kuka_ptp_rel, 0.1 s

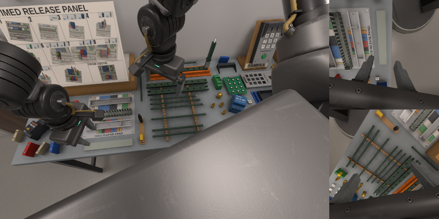R joints 118 24 -102 136 -71 18 -101, 378 -153 1021, 0 0 -100, 84 54 0, 110. L joints 108 16 -108 137 -69 4 -96, 356 129 941, -1 0 -100, -82 57 1, 44. Torso joints 716. Base. Camera 109 -28 1393, 43 -21 -88, -44 -90 0

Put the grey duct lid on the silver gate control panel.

R: PTP_REL {A1 0.18, A2 0.83, A3 -0.29, A4 0.24, A5 -0.07, A6 0.03, A7 6.70}
L: PTP_REL {A1 -3.09, A2 -0.97, A3 -1.85, A4 -1.83, A5 0.33, A6 -3.56, A7 2.34}
SET_torso({t1 -1.7})
